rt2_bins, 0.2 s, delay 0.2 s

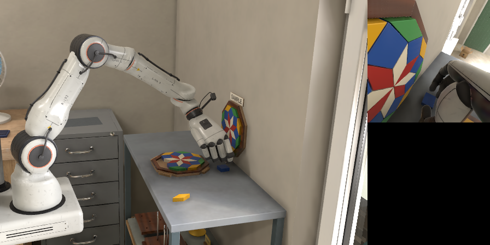R 728 -15 32, 35 1 -94, 5 -100 0, 24, tips 23 35 154, 24 98 156, 9 62 106, -14 57 94, -30 55 85. Base. Camera -21 -1311 618, 39 87 -28, 92 -40 3

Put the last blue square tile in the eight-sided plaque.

0 128 128 128 128 128 128 211 128 128 128 128 128 128 128 128 128 128 128 128 128 128 128 128 128 128
